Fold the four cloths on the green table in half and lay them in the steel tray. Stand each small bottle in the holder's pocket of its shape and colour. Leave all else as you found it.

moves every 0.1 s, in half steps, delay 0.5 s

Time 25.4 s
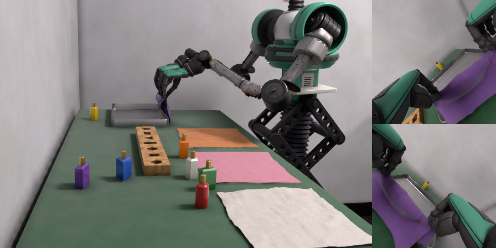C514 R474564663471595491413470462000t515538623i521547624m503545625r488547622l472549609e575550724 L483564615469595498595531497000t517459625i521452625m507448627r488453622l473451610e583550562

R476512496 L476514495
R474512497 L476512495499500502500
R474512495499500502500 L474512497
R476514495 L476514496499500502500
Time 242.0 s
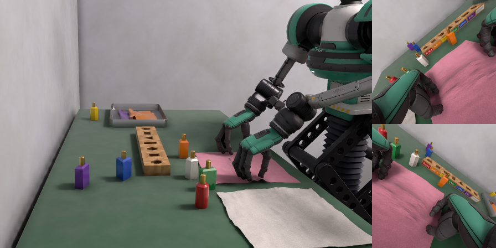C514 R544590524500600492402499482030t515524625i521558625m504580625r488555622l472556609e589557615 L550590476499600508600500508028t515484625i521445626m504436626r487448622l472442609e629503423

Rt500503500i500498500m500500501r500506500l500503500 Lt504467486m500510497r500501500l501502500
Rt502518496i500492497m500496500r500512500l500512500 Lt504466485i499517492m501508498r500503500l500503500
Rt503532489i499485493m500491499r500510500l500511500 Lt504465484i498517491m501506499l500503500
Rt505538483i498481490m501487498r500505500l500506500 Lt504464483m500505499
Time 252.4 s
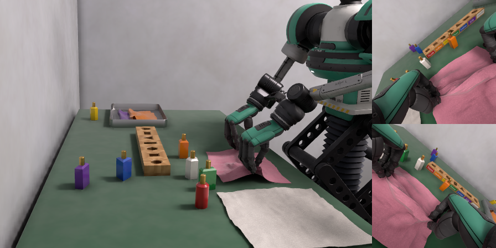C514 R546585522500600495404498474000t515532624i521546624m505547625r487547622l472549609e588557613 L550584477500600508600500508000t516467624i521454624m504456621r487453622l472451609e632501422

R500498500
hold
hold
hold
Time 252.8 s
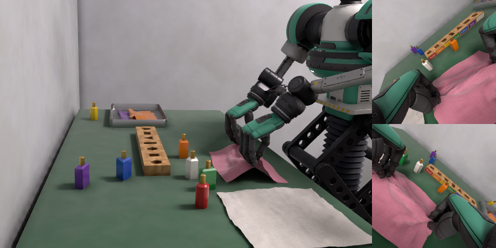C514 R546581522500600495404498474000t515532624i521547624m503547625r487547622l472549609e586556613 L550580477500600508600500508000t516467624i521454624m504456621r487453622l472451609e633500422

R500492500 L501492502
R498484501498502501500 L501484502499502502500
R499474502499504502500 L502476499499502504500
R499468502499504502500 L502470499499504504500
R496464501497504503500 L502466501500504506500
R494464502497506505500 L500466500498504507500
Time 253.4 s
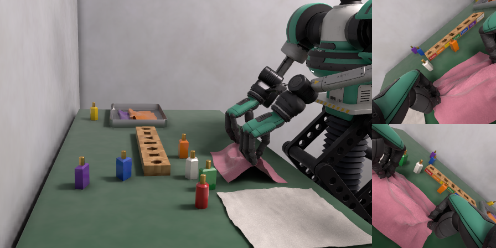C514 R546580522500600495404498474000t515532624i521547625m503547625r487547622l472549609e586556612 L550579477500600508600500508000t516467624i521454624m504456621r487453622l472451609e633499422

R495464504497504505500 L498466501497502505500
R493466504497500505500 L496468501499500504500
R488468503499498504500 L495468504500500506500
R485468504500496506500e480490504 L493468506498498507500
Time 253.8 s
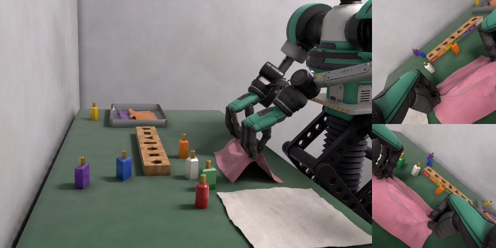C514 R545575522498600494403497476000t515532624i521547625m503547625r487547622l472549609e585555611 L550575477498600507600502506000t516467624i521454624m504456621r487453622l472451609e636498421

R485468504498494509500e481488507 L493470504498496507500
R485470504498494507500 L491470505500496506500
R483468505500494506500 L491468505500496508500
R485470504500494506500 L492470507498498507500
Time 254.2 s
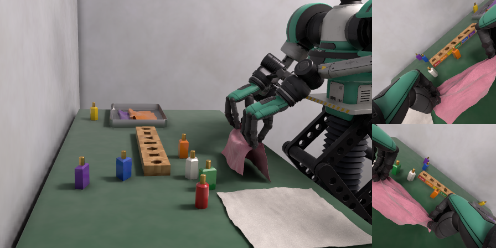C514 R544567523495600492403493478000t515533624i521547625m503547625r487547622l472549609e584555610 L550568477493600506600506504000t516467624i521454624m504456621r487453622l472451609e639497421

R487476504500496506500 L493474504497498505500
R490484503499498504500 L495482504499498504500
R496490501 L498490501
L500496500
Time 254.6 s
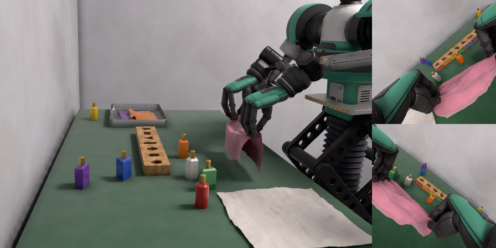C514 R540561524490599491404488475000t515533624i521547625m503547625r487547622l472549609e580553611 L548561478488599505599512506000t516467624i521454624m504456621r487453622l472451609e640496421

hold
R500500500
hold
B500499500
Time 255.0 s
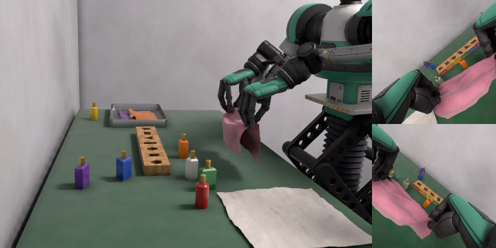C514 R537555524486599490405484472000t515533624i521547625m503547625r487547622l472549609e578551612 L546556479484599504598516508000t516467624i521454624m504456621r487453622l472451609e639495421

L500500500 B500494500
B500486500
B500476501
B500468501
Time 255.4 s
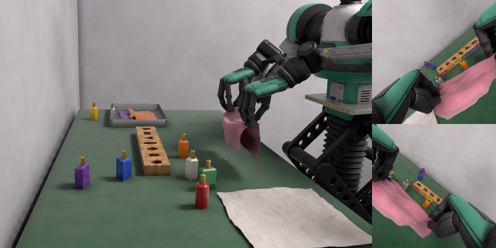C514 R537555524486599490405484472000t515533624i521547625m503547625r487547622l472549609e578551612 L546555479483599504598516508000t516467624i521454624m504456621r487453622l472451609e639495421

B500460501
B501453500
B501447501
B501443501
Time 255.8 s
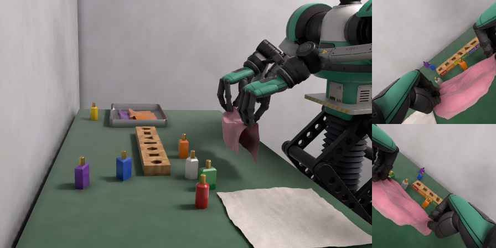C514 R537555526486599491405484472000t515533624i521547625m503547625r487547622l472549609e577551614 L546556480483598504598516508000t516467624i521454624m504456621r487453622l472451609e639495424

B500440501
B500438501
B500438501
B501438501
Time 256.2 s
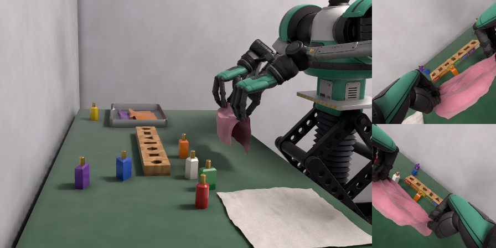C514 R533555546486599490406484472000t515533624i521547625m503547625r487547622l472549609e573551636 L542555500483599504598516508000t516467624i521454624m504456621r487453622l472451609e635495446

B501440501
B501443501
B500448501
B500454501
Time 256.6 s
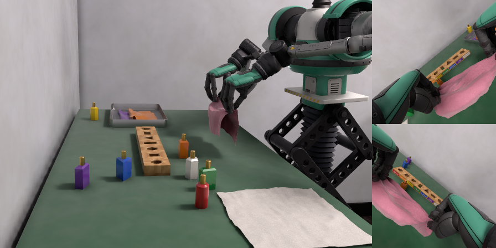C514 R528555568486599490406484471000t515533624i521547625m503547625r487547622l472549609e569551655 L537555522483599504598516509000t516467624i521454624m504456621r487453622l472451609e631495465

B500461501
B500469501
B500477500
B500486500
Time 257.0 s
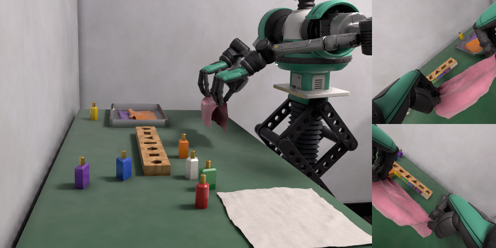C514 R523555593486599490406484471000t515533624i521547625m503547625r487547622l472549609e563551681 L532555548483599504598516509000t516467624i521454624m504456621r487453622l472451609e626495490

hold
hold
B500500500
hold
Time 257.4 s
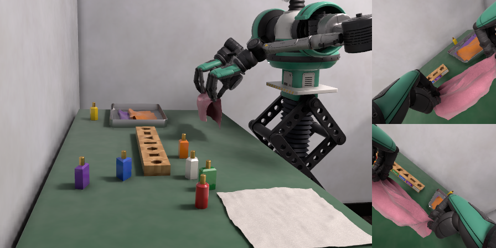C514 R520555610486598490406484471000t515533624i521547625m503547625r487547622l472549609e560551698 L529555565483599503598516509000t516467624i521454624m504456621r487453622l472451609e623495507

hold
hold
hold
hold
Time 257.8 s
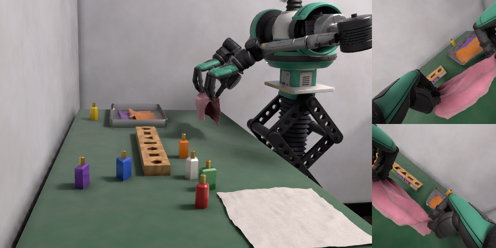C514 R519555613486598490406484471000t515533624i521547625m503547625r487547622l472549609e559551701 L528555568483599503598516509000t516467624i521454624m504456621r487453622l472451609e622495511

hold
hold
hold
hold
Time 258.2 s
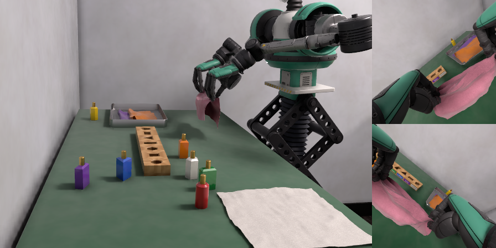C514 R519555614486599490406484471000t515533624i521547625m503547625r487547622l472549609e559551701 L528555568483599504598516509000t516467624i521454624m504456621r487453622l472451609e622495511

R498498509 L498498509
R495498518 L493498519
R490500530501500502500 L488498530501500502500
R486500539 L485498537499500502500
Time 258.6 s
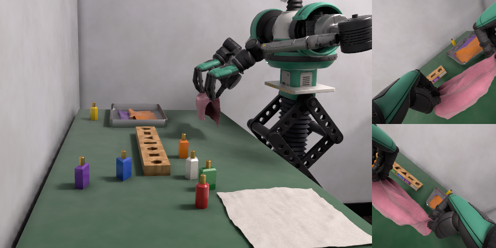C514 R519555613486599490406484471000t515533624i521547625m503547625r487547622l472549609e559551701 L528555568483599504598516509000t516467624i521454624m504456621r487453622l472451609e622495511

R487498543499500502500 L487498541499502502500
R487498543 L487498541501502504500
R487498543501502502500 L487498541
R485498542501502504500 L485498542499500502500
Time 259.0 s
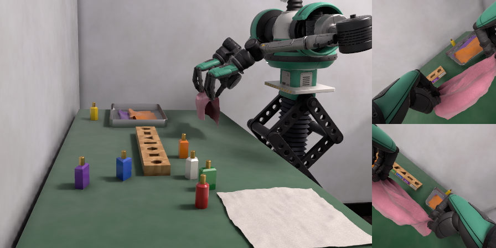C514 R519555615486598490406483471000t515533624i521547625m503547625r487547622l472549609e559551703 L528555570483599504598516509000t516467624i521454624m504456621r487453622l472451609e620496511

R484500540 L484498540499500502500
R484502540501500502500 L482500540
R482500540 L482502538501500502500e452506515
R480502541501500502500e508482545 L482502538499500504500e453504517
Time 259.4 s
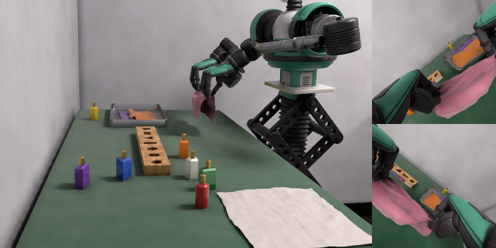C514 R516555624484598489406482471000t515533624i521547625m503547625r487547622l472549609e561550712 L525555578481598504598518508000t516467624i521454624m504456621r487453622l472451609e611498512

R480502539499500502500 L482502538
R480502539499500502500 L480502539
R480504539 L480502539501500502500
R480504539501500502500 L481502536
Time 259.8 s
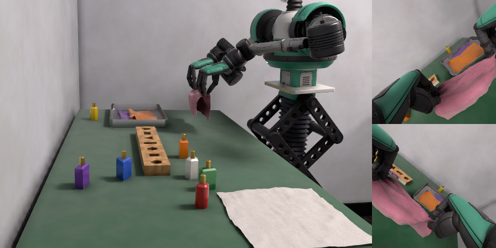C514 R512555633482598490406480472000t515533624i521547625m503547625r487547622l472549609e563548720 L521555586480598503598520508000t516467624i521454624m504456621r487453622l472451609e601500515

R482504538499500504500 L481502536499500504500
R482502538 L481502536
R480502541 L482502538
R478502541501500502500 L482504538501500502500e462504529
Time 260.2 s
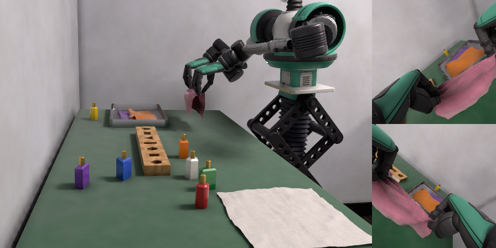C514 R508555641481598489407478472000t515533624i521548625m503547625r487547622l472549609e566545729 L517556595478598503597521508000t516467624i521454624m504456622r487453622l472451609e590502519

R480504539 L480504539
R480504539499500502500 L479502537499500504500
R480504539499500502500 L481502536
R482502538 L483502536
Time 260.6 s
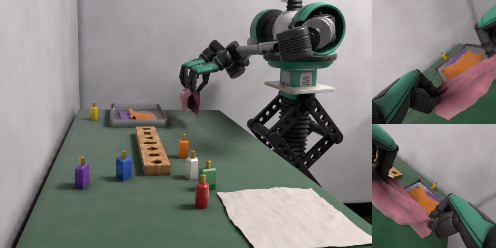C514 R504556649479597489407476471000t515533624i521548625m503547625r487547622l472549609e569541737 L512556603476597503597524508000t516466624i521454624m504456622r487453622l472451609e582505525

R484502531501502502500e509472525 L486502531501500502500
R489502522e505478517 L489500522
R494500510501500502500e505490509 L494500510
Re501498504 L499500502
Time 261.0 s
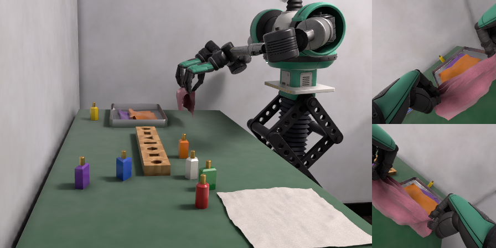C514 R498557659477597489408475471000t515533624i521548625m503547625r487547622l472549609e573534746 L507557612474597502596526508000t516466624i521454624m504456622r487453622l472451609e572507533

R500498500
hold
hold
hold
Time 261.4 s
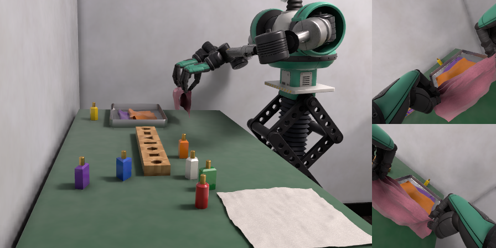C514 R495557665476596489408474472000t515533624i521548625m503547625r487547622l472549609e575530749 L505557617473596502596526508000t516466624i521454624m504456622r487453622l472451609e569508537

hold
hold
hold
hold
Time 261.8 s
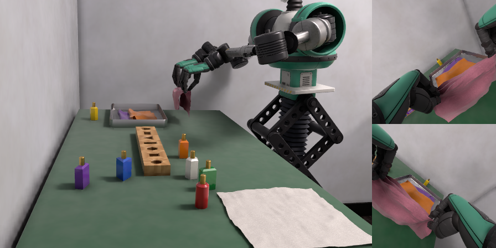C514 R495557665476596489408474472000t515533624i521548625m503547625r487547622l472549609e575530750 L504558618473596503596526508000t516466624i521454624m504456622r487453622l472451609e569508538

hold
hold
L500500500
R496504499 L496504499
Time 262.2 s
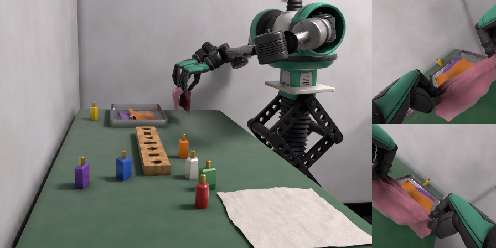C514 R495557665476596489408474472000t515533624i521548625m503547625r487547622l472549609e575530750 L504557618473596503596527508000t516466624i521454624m504456622r487453622l472451609e569508538

R489510499 L489510499499500502500
R483518499499500502500 L482518497
R479522498499500504500 L478522496499500502500
R476524496 L478524496499500502500
R476522496499500504500 L476522496499500504500e497504505
R474520495 L474518495e495502505
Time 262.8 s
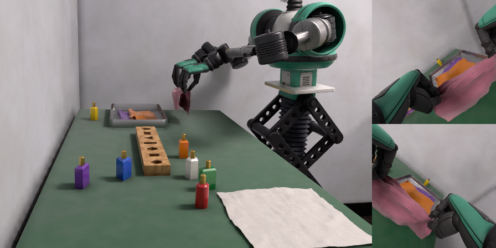C514 R495558665476596489408473472000t515533624i521548625m503547625r487547622l472549609e575530749 L504558618473596502596527508000t516466624i521454624m504456622r487453622l472451609e569508538

R472516495499500502500 L472514495499500504500e495502505
R470512496499500502500 L471514493
R469510494499500504500 L469512494
R469510494 L469510494501500502500
